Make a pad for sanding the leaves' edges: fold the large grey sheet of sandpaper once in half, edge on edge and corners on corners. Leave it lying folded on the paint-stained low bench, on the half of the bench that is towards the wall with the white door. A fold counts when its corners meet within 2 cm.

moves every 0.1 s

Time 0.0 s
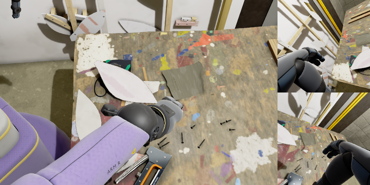C557 R510660333500600499565500576082t517489604i526592607m507592607e455582264 L433630404500600500435500424082t517511604i526408607m507408607e350609415

R499498500 L499499500
Rt500498499i500502499m500502499
Rt500492497i500508496m500508496
Rt499486492i500515491m500513492
Rt499484489i500518488m500514490
Rt499487489i500514489m500514489
Rt499492492
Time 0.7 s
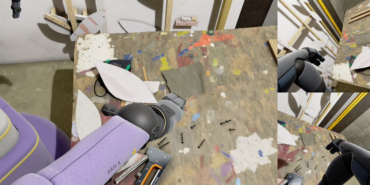C557 R510660333500600499565501576082t516473594i526608596m507608596e455582264 L433630404500600500435500424082t517511604i526408607m507408607e350609415

Ri500505496m500505496
Rt501498498
hold
R503498514500503500500
R509497535500508500500
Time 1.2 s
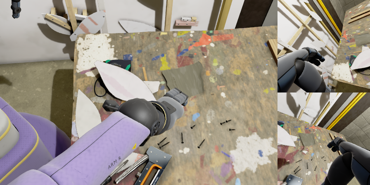C557 R512660337500600499567501574082t516469590i526613592m507613592e455584265 L433630404500600500435500424082t517511604i526408607m507408607e350609415

R513496550500512500500
R514496555500513499500
R515495555500513499500
R514495553500513500500
R514495553500513500500
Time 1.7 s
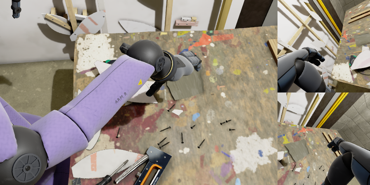C557 R520659365499600499583501556082t516469590i526613592m507613592e454603292 L433630404500600500435500424082t517511604i526408607m507408607e350609415

R514496553500512499500
R514496554500512499500
R515496553501513499500
R515496553501513499500
R514495552500513499500
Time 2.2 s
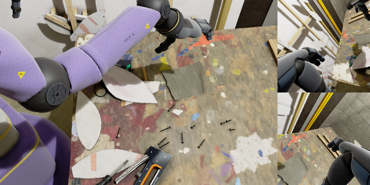C557 R528658394500600500594500534082t516469590i526613592m507613592e457606325 L433630404500600500435500424082t517511604i526408607m507408607e350609415

R509495540500509500500
R503497518500504500500
R500498502
hold
hold
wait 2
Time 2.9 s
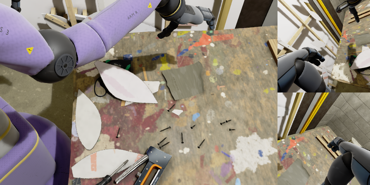C557 R530658402500600500596500529082t516469590i526613592m507613592e459603337 L433630404500600500435500424082t517511604i526408607m507408607e350609415

R498497499
hold
hold
hold
R499500500 L499500500e502500505
R499505500e500507502 L499505500e504503512
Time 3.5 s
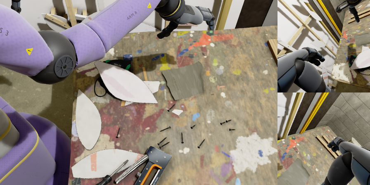C557 R530658401500600500596500529082t516469590i526613592m507613592e459603337 L433630404500600500435500424082t517511604i526408607m507408607e351609415

R499512500e499515503 L499512500e505510512
R499518500e498522503 L499518500e503518507
R499522499e498525504 L499522500e501523503
R499527499e498525505 L499526500e501523505
R498524500e498524504 L499525500499500500500e502521507
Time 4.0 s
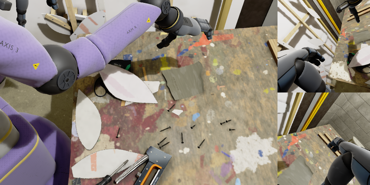C557 R530669401500600500596500529082t516469590i526613592m507613592e458614338 L433641404500600500435500424082t517511604i526408607m507408607e352618419

R499520500499500500500e499523503 L499524500499500501500e503521506
R499519499e500524502 L499523500498500501500e503522503
R499520499e499525502 L499525500498500502500e502523502
R499520499e499525502 L499526500e502523502
R499517500e499524502 L499524500499500501500e502523502
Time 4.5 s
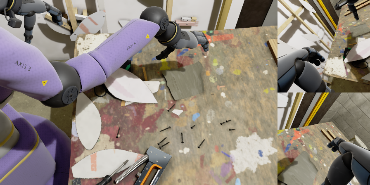C557 R529681401499600499596501529082t516469590i526613592m507613592e457628339 L433655404498600497435496424082t517511604i526408607m507408607e353630421

R499517500e499524502 L499523500498500501500e502523502
R499518500e499524502 L499524500498500502500e502523502
R499520500e499524503 L499526499498500502500e502523501
R499519500e499524503 L499526499498500502500e501523501
R499518500e499524503 L499524499498500501500e501523502
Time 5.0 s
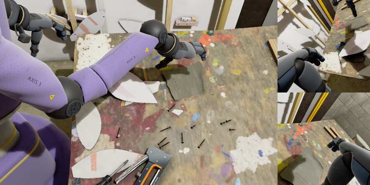C557 R529692401499600499596501529082t516469590i526613592m507613592e456641339 L433669404494600493436491424082t517511604i526408607m507408607e353643422

R500517500e499524503 L499524500498500501500e501523502
R500516500e498524503 L498524500498500501500e502523502
R499513500501500500500e498525503 L498520499498500502500e503523502
R499506500e497519503 L499511499e504517502
L500503500
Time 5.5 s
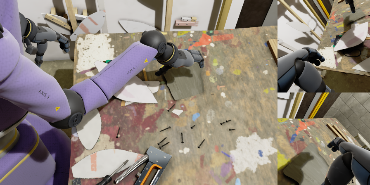C557 R529700401499600500596501529082t516469590i526613592m507613592e455654340 L432681403492599490436487424082t517511604i526408607m507408607e355655423

R500497500500500499500
hold
hold
hold
R509512502501501499500t500503503i500494504m500494504e513496501
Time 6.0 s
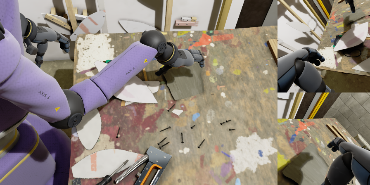C557 R530700401500600500596500529082t516469590i526613592m507613592e454654341 L432681404492599490436487424082t517511604i526408607m507408607e355655423

R520525503501503497500e525492501
R525531502501504496500t500504503i500495504m500495504e531488505
R523529502501503497500t500503502i500496503m500496503e528487510
R514521501501502498500t500502502e519490511
R504514500t500502502i500498502m500498502
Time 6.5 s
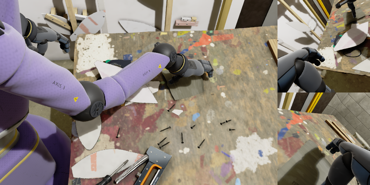C557 R540714403505600501597495524082t517474594i526606597m507606597e467649343 L432681404492599490436487424082t517511604i526408607m507408607e355655423

R500510500t500502502
R499509500t501500500i500498501m500499501
R499505500t500500501i500499500
Rt500501500i500497501m500498500
Rt500502501i500501500m500501500
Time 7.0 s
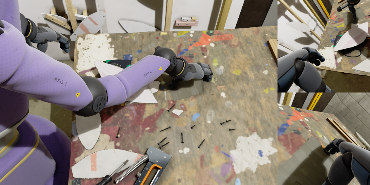C557 R541718403505600501597495524082t517474596i526604599m507604599e468648345 L432681403492599490436487424082t517511604i526408607m507408607e355655423

Ri500501500m500501500
R498500499
R498500499
Rt501502502
hold
Rt501502502
Rt501503501
R498500499t501505503i500492505m500492505
R495497498t501511506i500493504m500493504
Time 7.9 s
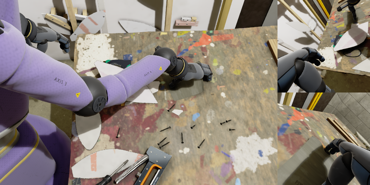C557 R541718403504600501597496524082t516475596i526604599m507604599e468648345 L432681404492599490436487424082t517511604i526408607m507408607e355655423

R492495497t501504503i500497501m500499500
R493495498t500501501i500495503m500495503
R495496499t500507504
Ri500496503m500496503
R498497499t500503501i500497502m500497502
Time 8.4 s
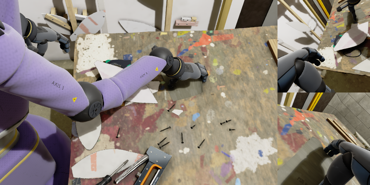C557 R538717402505600501597495524082t517483601i526596604m507596604e465649343 L432681404492599490436487424082t517511604i526408607m507408607e355655423

Rt500502501
Rt500506502i500497500
Rt500510504i500495501m500498500
R499498500500500498500t500515504i500492501m500496500
R495495498502500491500t500514504i500492502
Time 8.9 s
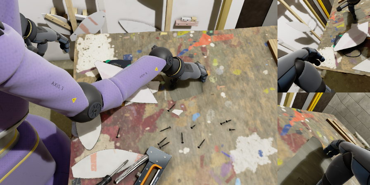C557 R538716402506600501597494524082t516489604i526593605m507593605e465650343 L432681404492599490436487424082t517511604i526408607m507408607e355655423

R489493497504500484500m500497501e485509483
R486494496505500481500t501512503i500491503m500496502e481510482
R487496496505500480500e482508486
R486499496504500480500t500511501i500489501m500493501e485506489
R487502496504500481500e491504492
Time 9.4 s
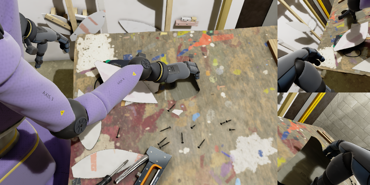C557 R534712401537593509590462522066t516503607i526585608m507585608e456654334 L432681403492599490436487424082t517511604i526408607m507408607e355655423

R488504496504500484500e496502495
R491506497503500487500t501505500i500494500m500499500e498501499
R495506497502500492500t502504499i500494499m500499499
Rt502503499i500494499m500498499
R500505498t502502499i500493499m500497499
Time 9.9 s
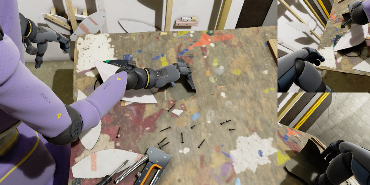C557 R530713401552584513582446520047t516515607i526578607m507578607e454655331 L432681404492599490436487424082t517511604i526408607m507408607e355655423

Rt501506498i500488498m500493499
Rt501506498i500487498m500492499
Rt501507499i500488499m500492500
Rt500504499i500491499m500495500
Rt500501500i500495500m500497500
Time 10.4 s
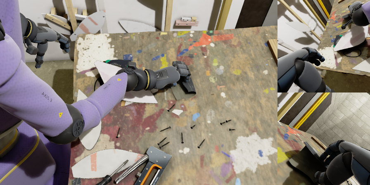C557 R530714400553584513582446520027t517523605i526566606m507566606e455655332 L432681404492599490436487424082t517511604i526408607m507408607e355655423

Ri500496500m500498500
Rt500498501
R498496499499500504500t500498501i500498501m500500501
R496490498497501511500t500495501i500501501m500502501
R493486497496500516500t500492501i500503501m500504501
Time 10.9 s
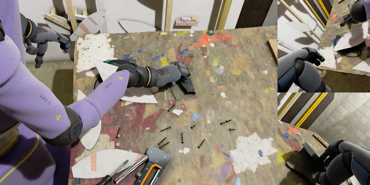C557 R529712400544589510587455520029t517520605i526564606m507564606e454655330 L432681404492599490436487424082t517511604i526408607m507408607e355655423

R490490497495500518500t500491500i500504500m500504500
R491495497495500519500i500504500
R494498499495500520500
R497500500495499520500t500499500
R500503501496499519500
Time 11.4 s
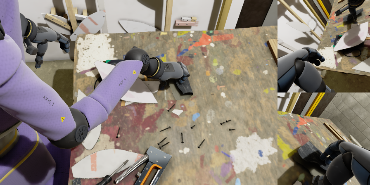C557 R525711399510599502597490524040t517512605i526569607m507569607e458654329 L432681404492599490436487424082t517511604i526408607m507408607e355655423

R502503500497500516500
hold
R499499500499500502500
R499499500
hold
hold
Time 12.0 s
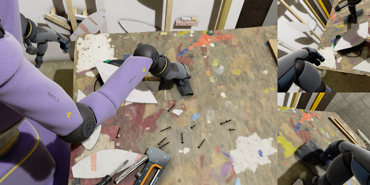C557 R525712399499600500597501524040t517512606i526569606m507569606e462652331 L432681404492599490436487424082t517511604i526408607m507408607e355655423

hold
R496497499e502499498
R493495498
R492496497
R492499498
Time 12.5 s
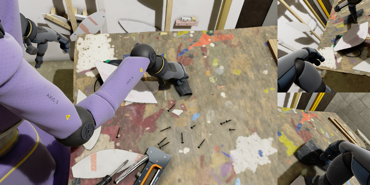C557 R523711398499600500597501524040t517512606i526569606m507569606e461652329 L432681404492599490436487424082t517511604i526408607m507408607e355655423

R494501499i500499500
R497502500
hold
hold
hold
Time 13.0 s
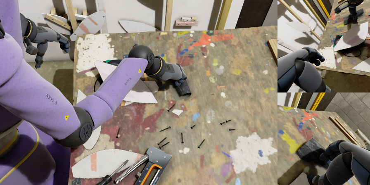C557 R522712398499600500597501524040t517512606i526568606m507568606e460653329 L432681404492599490436487424082t517511604i526408607m507408607e355655423

R500490500
R502482500
R505477500
R506478501
R504485501
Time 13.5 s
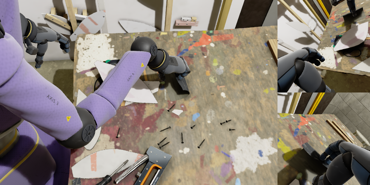C557 R524703399499600500597501524040t517512606i526568606m507568606e462652328 L432681404492599490436487424082t517511604i526408607m507408607e355655423

hold
hold
hold
hold
hold
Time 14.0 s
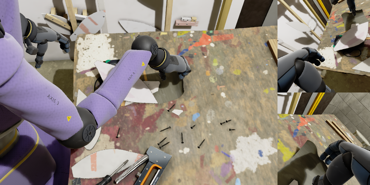C557 R524703399499600500597501524040t517512606i526568606m507568606e463652328 L432681404492599490436487424082t517511604i526408607m507408607e355655423

hold
hold
hold
hold
R505502503502500493500t500492500i500508500m500508500
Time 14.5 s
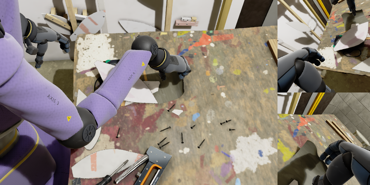C557 R525703399500600500597500524040t517512606i526568606m507568606e463652328 L432681404492599490436487424082t517511604i526408607m507408607e355655423

R511506505504500485500t500480500i500520500m500520500
R511512506504500481500t500472495i500530496m500530495
R509516506504500482500t500478495i500525495m500525495
R506518505503500490500t500485494
R504516504
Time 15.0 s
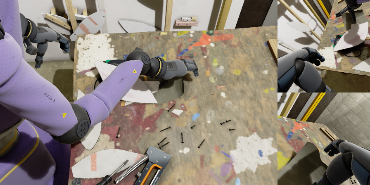C557 R531711402525597506594474523082t517483601i526599602m507599602e458653332 L432681404492599490436487424082t517511604i526408607m507408607e355655423

R505512502500500501500
R506508501
R513503503499500502500
R521501504499500502500
R529500506t500503500
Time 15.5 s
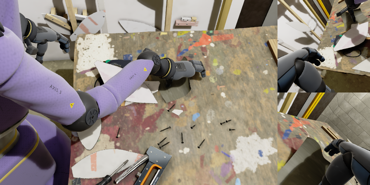C557 R538715404522597505595478523082t517479599i526600602m507600602e463651338 L432681404492599490436487424082t517511604i526408607m507408607e355655423

R532499507500500501500
R531499507500500501500
R528497506
R517490503500500500500
R504482499t500501501
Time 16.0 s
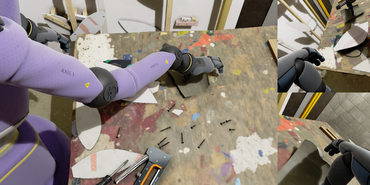C557 R551713407520598505595480523082t517482599i526600602m507600602e474644349 L432681404492599490436487424082t517511604i526408607m507408607e355655423

R483483493t500500501
R466488489t500499500e481517468
R469494491
R486496496
hold
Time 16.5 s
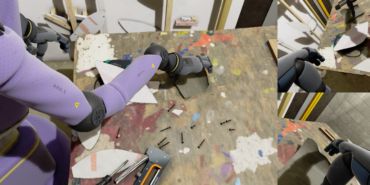C557 R541709404520598505595479523082t517481599i526600602m507600602e467650337 L432681404492599490436487424082t517511604i526408607m507408607e355655423

hold
hold
R506501502499495501500t500501501i500498501m500498501
R511504505499490503500i500499500m500499500
R509507504500492502500t500505502i500496501m500498500
R502510501500497501500t500501500i500501500m500501500
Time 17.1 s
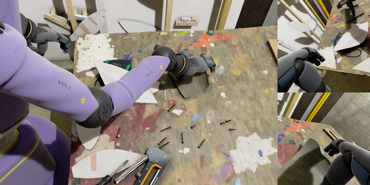C557 R545711405517598506593482532082t517482600i526598602m507598602e471647338 L432681404492599490436487424082t517511604i526408607m507408607e355655423

R499511500t500504501i500497501m500499500
R499508500t500507503i500494502m500498501
R499504500t500510503i500492502m500496501
Rt500498500i500501500m500502500
Rt501503501i500499501m500502500
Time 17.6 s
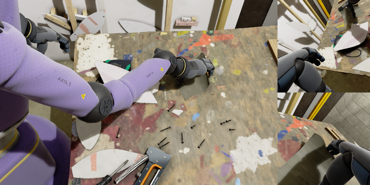C557 R544715405516598506593483533082t516487602i526594604m507594604e472647341 L432681403492599490436487424082t517511604i526408607m507408607e355655423

Rt501499500i500502500m500503500
R498501498500500499500t501501501i500498502m500498502
R495500497501500496500t501503502i500497502m500497502
R492499496502500494500i500496502m500496502
R492500497t500503502i500496502m500496502
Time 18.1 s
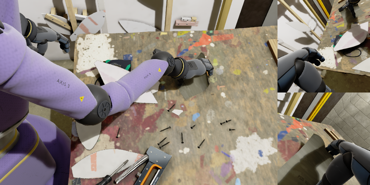C557 R544714405520598507592479532082t516489604i526594605m507594605e470648339 L432681404492599490436487424082t517511604i526408607m507408607e355655423

Ri500498500m500499500
Rt500505501i500495501m500498500
Rt501512503i500490502m500495501
R497501498500500498500m500495502
R495500496502500492500t501516503i500488501m500493501
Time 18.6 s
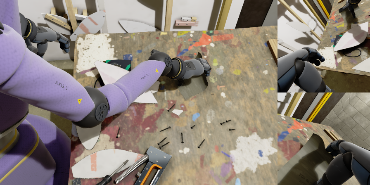C557 R543714405521597508592478532076t516494606i526586607m507586607e469648338 L432681404492599490436487424082t517511604i526408607m507408607e355655423

R491499495505501485500
R488500494506501483500
R488502494506500483500t501510501i500494500m500498500
R489505494505500484500t502509500i500494499e484506499
R489507495504500487500i500494500m500498500e494502498
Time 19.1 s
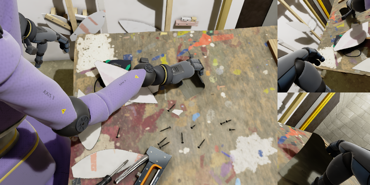C557 R539712403545588516583452529057t515506607i526579607m507579607e458653335 L432681403492599490436487424082t517511604i526408607m507408607e355655423

R492508495502500492500t502506499i500494499m500499499e501500498
R496507496t502504499i500492499m500497499e504499499
R498505497t501504499i500490499m500494499e504499501
R499504498500501498500t501506498i500487498m500491499e503500502
Rt501506498i500487498m500491499e502500502
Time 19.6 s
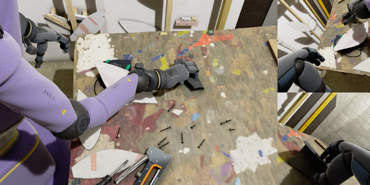C557 R536714402550584518580446528034t517520605i526571606m507571606e458653334 L432681404492599490436487424082t517511604i526408607m507408607e355655423

Rt501502499i500490499
Ri500494500m500496501
Rt500497501
R500497499500500501500i500498501m500500501
R501495500498500506500t499495501i500501500m500501500
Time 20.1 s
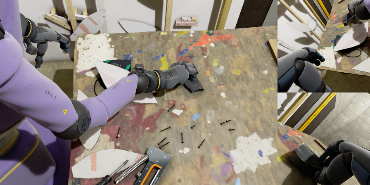C557 R537714402551584518580446528025t518522604i526563606m507563606e458653334 L432681404492599490436487424082t517511604i526408607m507408607e355655423

R503494500496500512500t499494501i500502500m500503500
R502493501495500515500t499493501i500503500m500503500e503498504
R502493501494500516500e509496504
R501495501494500518500i500502500
R502497500493500519500i500501500
